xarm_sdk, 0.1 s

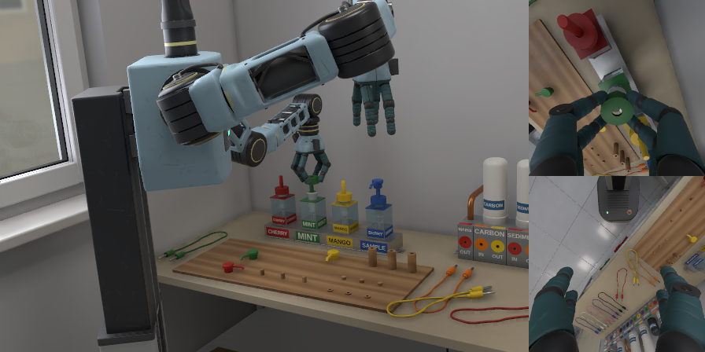R 411 -17 1256, 0 0 -100, 0 100 0, 112, tips 19 -66 131, 19 66 131, -19 66 131, -19 -66 131. L 369 628 995, -1 0 -100, 93 37 -1, 23, tips 19 19 130, 19 -20 130, -19 -19 130, -19 20 131. Base. Camera 112 -1282 1482, 6 97 -24, 99 -8 -8
right.set_servo_cartesian([411.2, -17.2, 1256.3, -179.9, -0.1, 180.0])
right.set_gripper_position(850)
right.move_thumb(18.6, -65.8, 131.2)
right.move_index(18.6, 65.7, 131.2)
right.move_middle(-18.6, 65.7, 131.2)
right.move_ring(-18.6, -65.7, 131.2)
left.set_servo_cartesian([369.1, 627.8, 994.9, -179.5, -0.2, 111.6])
left.set_gripper_position(174)
left.move_thumb(19.1, 19.5, 130.2)
left.move_index(18.6, -19.6, 130.2)
left.move_middle(-18.6, -19.3, 130.3)
left.move_ring(-18.6, 19.9, 130.9)
base.move(0.0, 0.0, 0.0)

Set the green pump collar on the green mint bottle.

right.set_servo_cartesian([411.2, -17.2, 1256.5, -179.9, -0.2, 180.0])
left.set_servo_cartesian([367.8, 631.0, 994.6, -179.5, -0.1, 111.6])
left.set_gripper_position(62)
left.move_thumb(18.7, 12.1, 128.6)
left.move_index(19.6, -8.9, 126.7)
left.move_middle(-17.6, -6.9, 125.9)
left.move_ring(-17.6, 7.5, 126.9)
base.move(-0.1, 0.1, 0.0)
